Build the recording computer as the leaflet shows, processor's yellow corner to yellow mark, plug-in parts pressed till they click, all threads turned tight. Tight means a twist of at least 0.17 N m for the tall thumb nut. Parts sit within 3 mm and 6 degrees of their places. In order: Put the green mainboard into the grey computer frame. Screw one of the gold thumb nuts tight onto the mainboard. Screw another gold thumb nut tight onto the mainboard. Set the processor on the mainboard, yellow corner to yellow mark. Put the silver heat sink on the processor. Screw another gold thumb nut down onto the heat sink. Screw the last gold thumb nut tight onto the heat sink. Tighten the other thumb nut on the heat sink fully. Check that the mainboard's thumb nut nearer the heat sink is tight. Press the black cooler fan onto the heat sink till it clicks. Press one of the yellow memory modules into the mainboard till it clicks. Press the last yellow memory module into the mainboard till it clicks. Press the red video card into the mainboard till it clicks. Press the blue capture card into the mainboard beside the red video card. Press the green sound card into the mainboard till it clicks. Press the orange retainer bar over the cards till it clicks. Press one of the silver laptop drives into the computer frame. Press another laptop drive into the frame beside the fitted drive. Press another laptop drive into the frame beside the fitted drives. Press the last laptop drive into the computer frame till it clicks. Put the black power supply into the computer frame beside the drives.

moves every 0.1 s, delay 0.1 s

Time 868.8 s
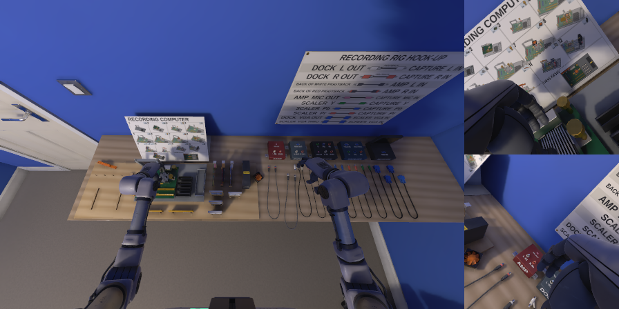C565 R582669305500600500474500597062t515508624i524585625m505585625r489540566l473538559e593643204 L402703314501600500505500400032t515477624i523430626m505430625r489460566l473463560e415647210 E500566

L491501500500466501500
L491501500500466501500
L491501500500467501500
L491501501500467501500
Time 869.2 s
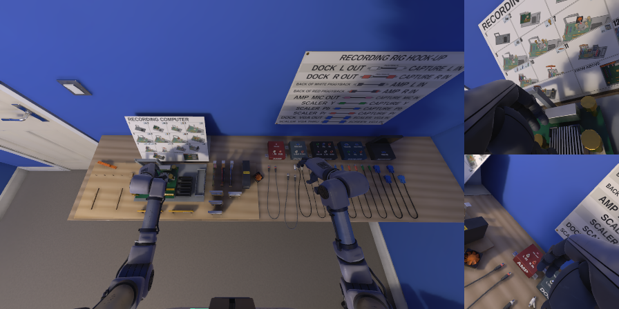C565 R582669305500600500474500597062t515508624i524585625m505585625r489540566l473538559e593643204 L399703314501600500546500411032t515477624i523430626m505430625r489460566l473463560e423650212 E500566

L491501501500467501500
L491501501499466501500
L491501500499467500500
L491501500499468500500
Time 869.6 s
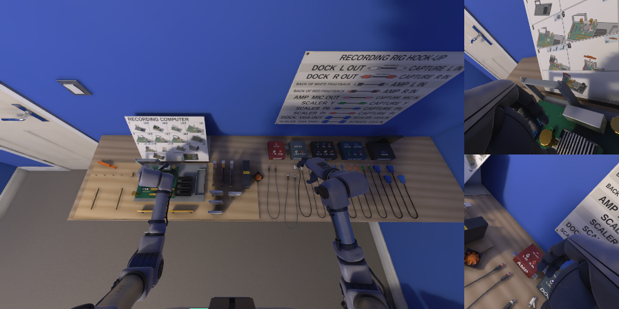C565 R582669305500600500474500597062t515508624i524585625m505585625r489540566l473538559e593643204 L394703314500600501585500447032t515477624i523430626m505430625r489460566l473463560e429650219 E500566

L492501500499470501500
L494504501499477501500
L497509500499487501500
L499513499499494500500
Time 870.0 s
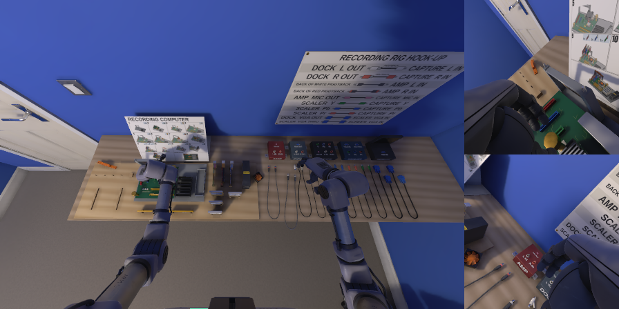C565 R582669305500600500474500597062t515508624i524585625m505585625r489540566l473538559e593643204 L391704314500600501598500480032t515477624i523430626m505430625r489460566l473463560e432649229 E500566

L500515500
L500511501500500500500
hold
hold
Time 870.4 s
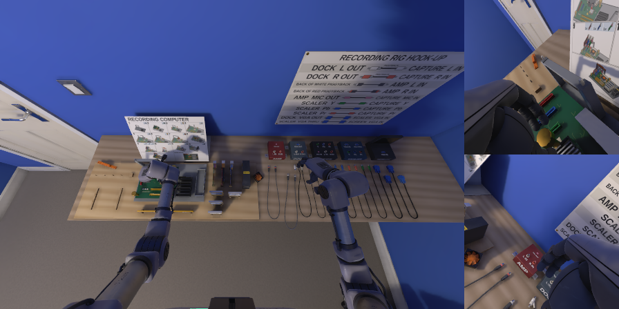C565 R582669305500600500474500597062t515508624i524585625m505585625r489540566l473538559e593643204 L391709314500600500599500485032t515477624i523430626m505430625r489460566l473463560e433648231 E500566

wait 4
L500501499
hold
hold
hold
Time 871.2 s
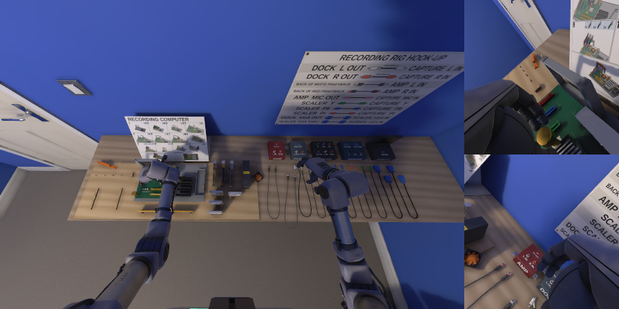C565 R582669305500600500474500597062t515508624i524585625m505585625r489540566l473538559e593643204 L391710314500600500599500485032t515477624i523430626m505430625r489460566l473463560e433648231 E500566

Lt500499500i500503500m500502500
Lt500496500i499506500m500505500
hold
L500500501500501500500t500496500i499506500m500505500
Lt500496500i499506500m500505500
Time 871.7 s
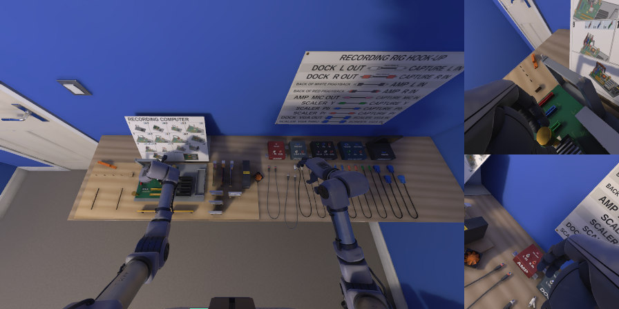C565 R582669305500600500474500597062t515508624i524585625m505585625r489540566l473538559e593643204 L391710314500600500599500485025t515474624i522435626m505434625r489460566l473463560e433648231 E500566

L500500500500502500500i500501499m500505500
L500500500500511500500t500501500i500500499m500505500
L500500499500520500500t501492498i499507498m500503498
L500500499500526500500t502477492i499515496m500510495r500500497l500500498
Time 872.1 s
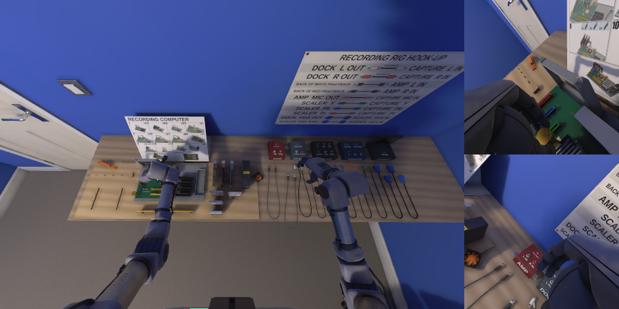C565 R582669305500600500474500597062t515508624i524585625m505585625r489540566l473538559e593643204 L391710314500600500598500478020t515472624i522436625m505438626r489460566l473463560e432649229 E500566

L501500500500528500500t503469488i498518494m500512493
L500500500500528500500t503467486i498520492m500514493r500500497l500500497
L500500500501527499500t502464484i498522491m500515493r500500497
L500500500501528499500t503461481i498524490m500516492l500500498
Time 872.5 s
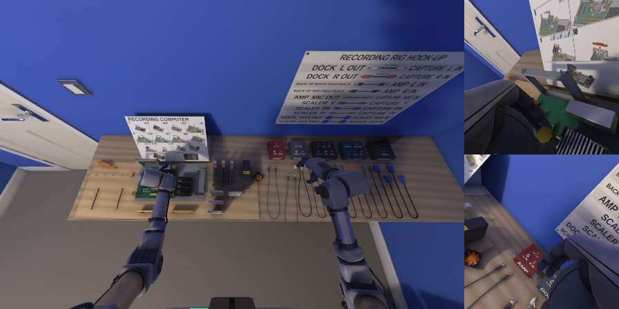C565 R582669305500600500474500597062t515508624i524585625m505585625r489540566l473538559e593643204 L391710314499600499582500443016t517470624i522438626m505440624r489460563l473463557e428650221 E500566

L500500500500528500500r500500497l500500498
L500500500500528500500i498525490r500499497l500500498
L500500500500526500500t502462481l500500498
L500500500500520500500i498525489r500499497l500499498
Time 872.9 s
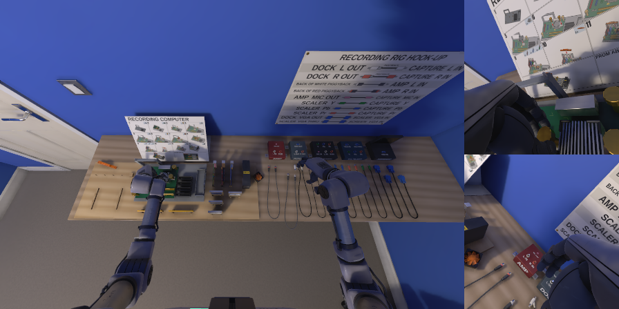C565 R582669305500600500474500597062t515508624i524585625m505585625r489540566l473538559e593643204 L391710314500600500553500415015t517469624i522438626m505440624r489460559l473463555e421649214 E500566

L500500500500514500500
L500500500500510500500
L500500500500509500500r500499499l500499498
L500500500500509499500
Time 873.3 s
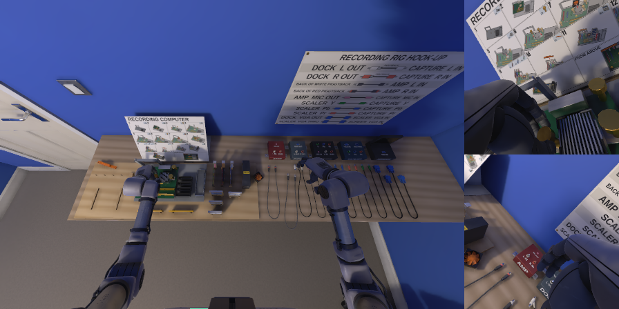C565 R582669305500600500474500597062t515508624i524585625m505585625r489540566l473538559e593643204 L391710314499600500533501406015t517469624i522438626m505440624r488459556l473462553e416648212 E500566

L500500500500511499500
L500500500500518500500
L500500500499524500500
L500500500499527500500
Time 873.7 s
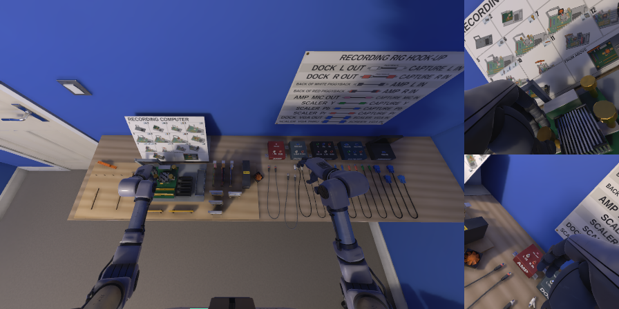C565 R582669305500600500474500597062t515508624i524585625m505585625r489540566l473538559e593643204 L391710314500600501516501401015t517469624i522438626m505440624r488458556l472461551e412646212 E500566

L500500500500526500500
L501500499500521500500t500462481r500499500l500499500
L501500499500514500500
L501500500500499500500
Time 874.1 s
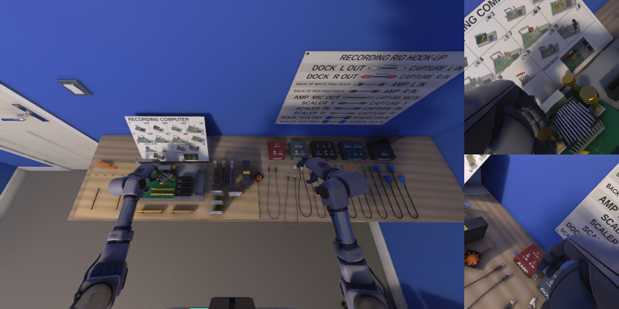C565 R582669305500600500474500597062t515508624i524585625m505585625r489540566l473538559e593643204 L391710314500600500481500402015t518469624i522438626m505441624r488458556l472461551e405643214 E500566

hold
Lt499462481
hold
hold
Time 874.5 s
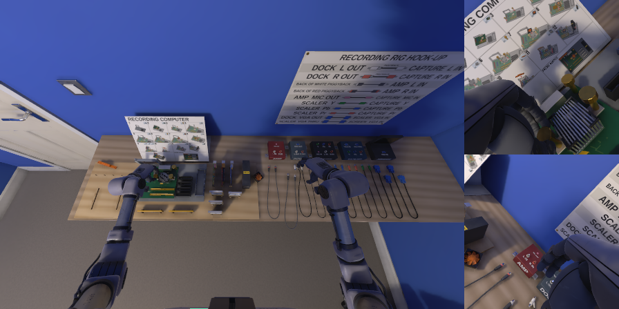C565 R582669305500600500474500597062t515508624i524585625m505585625r489540566l473538559e593643204 L391710314500600501482500402015t517469624i522438626m505440625r488457556l472460551e405643214 E500566

Lt500466485i498523490m500514493
Lt499484495i499511497m500507497
Lt500501500i500499500m500500501
Lm500499500
hold
Lt499500499i500500499m500499499
Lt499501500i500499500m500498500
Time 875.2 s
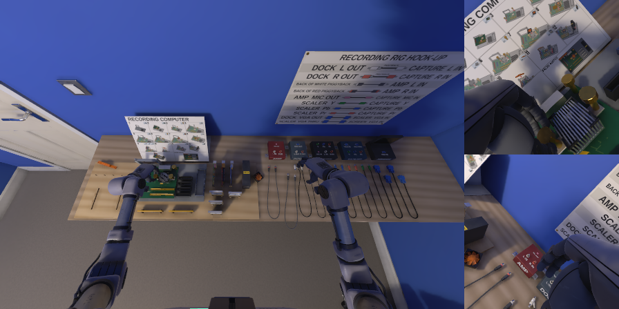C565 R582669305500600500474500597062t515508624i524585625m505585625r489540566l473538559e593643204 L391710314500600500482500402020t517472624i522436626m505438625r488457556l472460551e405643214 E500566

Lt499504500i501494500m500494500r500501502l500501501
Lt499507500i501492500m500491500r500501505l500501504
Lt499504500i500495499r500501505l500501504
Lm500497500r500501505l500501505
Li500501500r500501505l500501504
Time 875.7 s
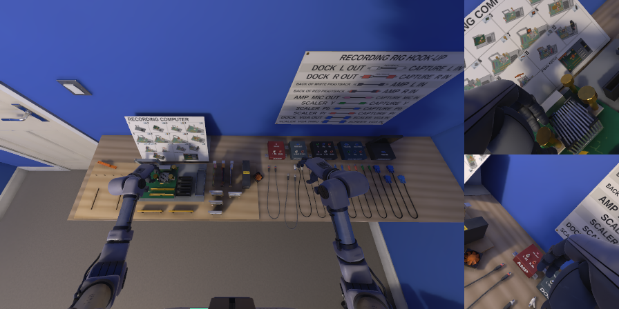C565 R582669305500600500474500597062t515508624i524585625m505585625r489540566l473538559e593643204 L391710314500600500482500402033t516477624i523429625m505430625r488458560l473461554e405643214 E500566

Lr500501504l500501504
Lr500501503
hold
L499494500
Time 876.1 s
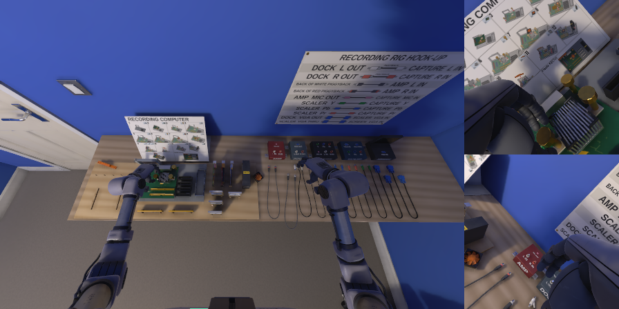C565 R582669305500600500474500597062t515508624i524585625m505585625r489540566l473538559e593643204 L391710314500600500482500402033t515477624i523430625m505430625r489459565l473462559e405643214 E500566

L500487500
L506484504500498500500
L515487510500495500500
L527495518500492500500
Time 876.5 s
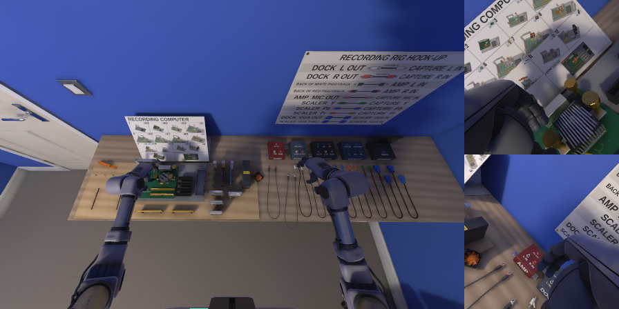C565 R582669305500600500474500597062t515508624i524585625m505585625r489540566l473538559e593643204 L392705314499600500483500401032t515477624i523430625m505430625r489460566l473462559e404643213 E500566

L535503523500489500500
L537507524500487499500
L534507522500488500500
L527506518500491500500
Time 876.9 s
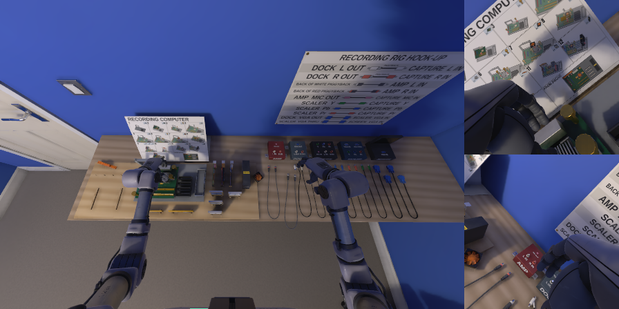C565 R582669305500600500474500597062t515508624i524585625m505585625r489540566l473538559e593643204 L405705323500600500498500400032t515477624i523430625m505430625r489460566l473462559e419648220 E500566

L519504512500494500500
L509502506
L503501502500499501500
hold
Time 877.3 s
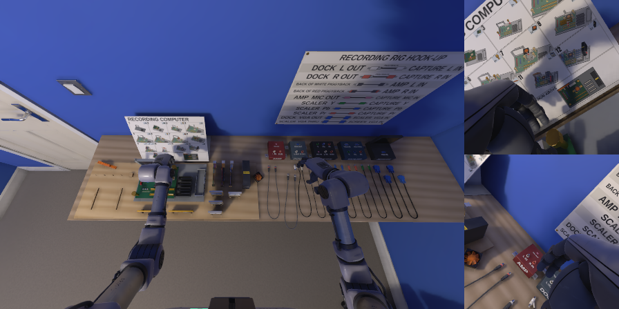C565 R582669305500600500474500597062t515508624i524585625m505585625r489540566l473538559e593643204 L413707328500600500507500400032t515477624i523430625m505430625r489460566l473462559e430649226 E500566

hold
L501504500
L503507500
L503509500
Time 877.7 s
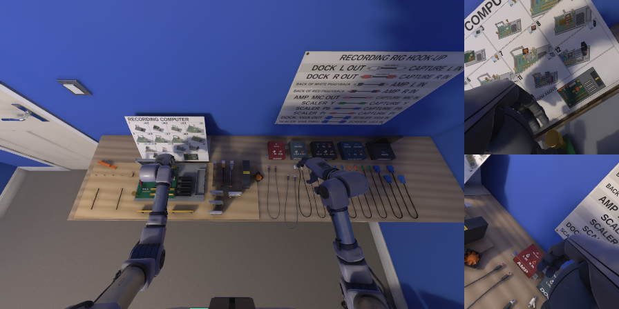C565 R582669305500600500474500597062t515508624i524585625m505585625r489540566l473538559e593643204 L413707329500600500508500400032t515477624i523430625m505430625r489460566l473462559e430649226 E500566

L501508500
L500508500
L500508500i500502500m500501500
L500505500t500496500i500505500m500504500
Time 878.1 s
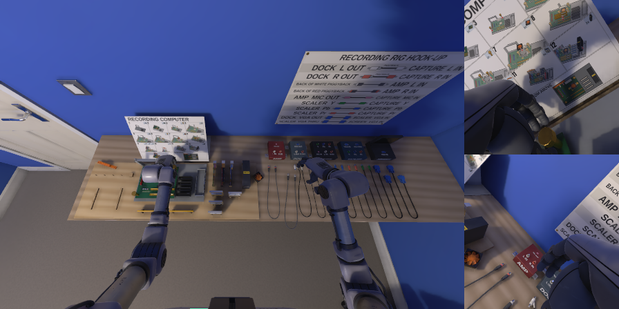C565 R582669305500600500474500597062t515508624i524585625m505585625r489540566l473538559e593643204 L414711329500600500508500400032t515477624i523430625m505430625r489460566l473462559e431649226 E500566

Li500505500
Li499505500m500504501
L500500500500501500500t500497501i499505500m500504501
Li500501500m500505500
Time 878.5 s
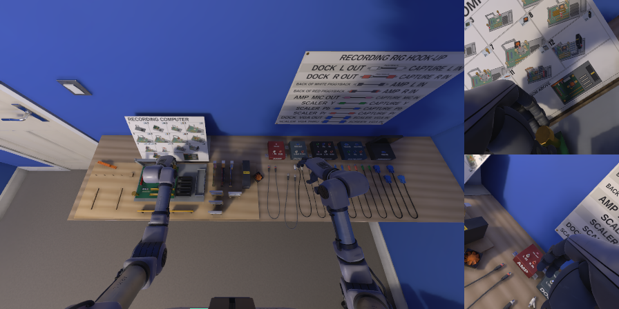C565 R582669305500600500474500597062t515508624i524585625m505585625r489540566l473538559e593643204 L414713329500600500508500400024t515474624i522435626m505434625r489460566l473462559e431649227 E500566

L500500500500502500500t500496500m500506499
L500501500500508500500t500494500m500504500
L500500500500514500500t500498499i500502499m500501499
L500500499499518499500t501483494i499510497m500508496r500500499l500500499
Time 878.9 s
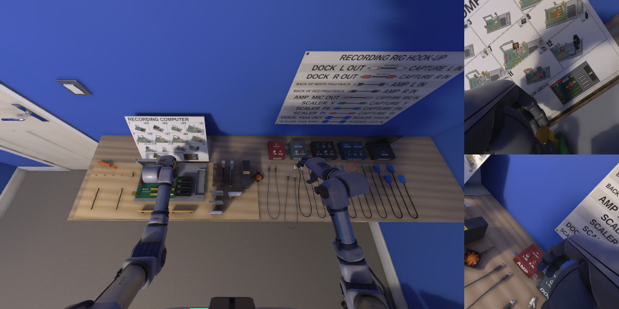C565 R582669305500600500474500597062t515508624i524585625m505585625r489540566l473538559e593643204 L414713329500600500502500400020t515471625i522435626m505437626r489460566l473462559e430649227 E500566

L500500499499519499500t503468486i499518494m500516492r500500497l500500497
L500500500500520500500t503467485i498519493m500518491
L500500500500520500500t502467485r500500497l500500498
L501500500500520499500t502464482i498521492m500518491r500500497l500500498
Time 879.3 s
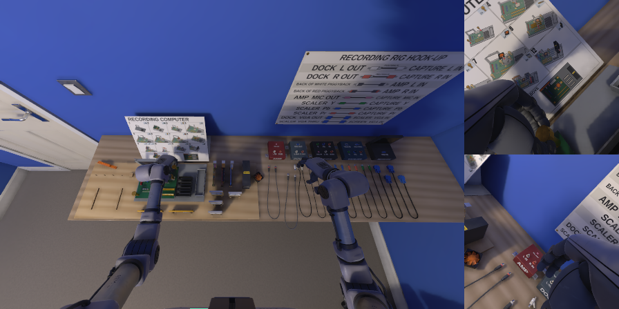C565 R582669305500600500474500597062t515508624i524585625m505585625r489540566l473538559e593643204 L414713329500600500475500403016t517468624i522436625m505439625r489460563l473462557e425648229 E500566

L501500500500518499500t501461480i498524491m500519490l500500498
L502499500500512499500t500461479r500500497l500500498
Li498524490l500499498
Lt498461480r500499497l500499498
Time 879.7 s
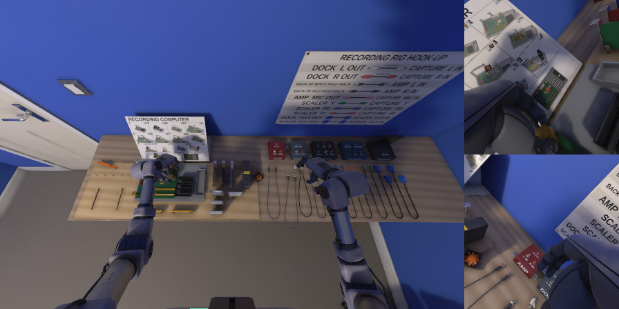C565 R582669305500600500474500597062t515508624i524585625m505585625r489540566l473538559e593643204 L413713329500600500453500412014t520468624i522436626m505440624r489460560l473462555e420645233 E500566

hold
L501500500500500500500r500499498l500499498
hold
hold
Lt497461479r500499499l500499499
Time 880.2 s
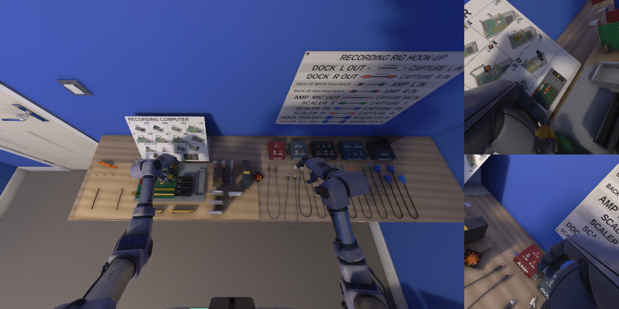C565 R582669305500600500474500597062t515508624i524585625m505585625r489540566l473538559e593643204 L413713329500600500453500412014t520468624i522436625m505440624r488458557l472461551e420645233 E500566

L501500500500500500500
hold
Lt496461480r500499500
hold
Lt497462481i498523491m500517491
R496504501500499501500t500504500i500498500m500499500 Lt497481493i499511496m500508496
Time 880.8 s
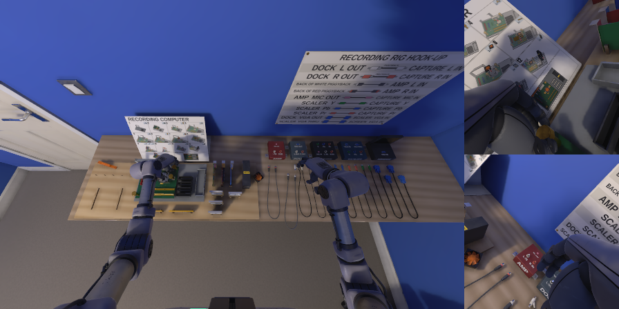C565 R582669305500600500474500597062t515508624i524585625m505585625r489540566l473538559e593643204 L413713329500600500453500412014t519468624i522437625m505440625r488457556l472460551e420645233 E500566

R488510504501497502500t501508500i500496500m500496500r500500498l500500498 Lt501500500i500500501m500501500r500501500
R478518507502494504500t500501500i500499500m500499500r500500501l500500501 L500500500i500499500m500499500
R470526509502491505500t500498500r500500501l500500501 Lt499500500
R464531510502490506500l500500501 L501495499t499500499i500499499m500499499
